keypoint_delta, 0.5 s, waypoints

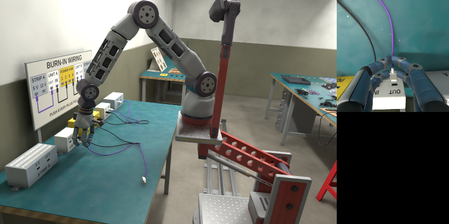R -346 522 978, -13 99 4, -21 1 -98, 0, tips 19 -7 147, 18 2 147, -18 14 146, -18 -13 146. Base. Camera 570, 2 34 94, 100 -6 0

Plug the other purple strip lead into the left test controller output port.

R494500502499500499499500499t499532479i500458465m500461474r500540474 B500500500
